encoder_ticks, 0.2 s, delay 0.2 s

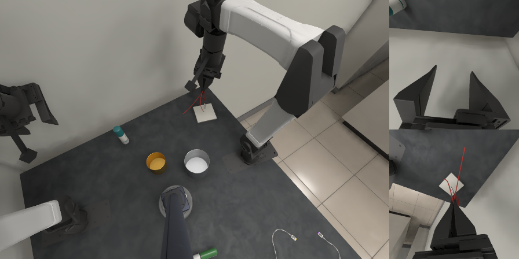R joints 18 -7 99 82 90 57, 272 -194 170, 8 3 -100, 63 77 8, 0. L joints 0 -20 111 62 89 3, 309 295 172, 46 -2 -89, -3 100 -4, 75. Camera -98 -24 628, 46 -18 -87, -36 -93 0
2248,1970,3180,2983,3069,2693,0,2048,1821,3309,2751,3060,2078,75

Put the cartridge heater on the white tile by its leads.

2230,1972,3240,2921,3069,2677,0,2048,1821,3309,2751,3060,2078,75
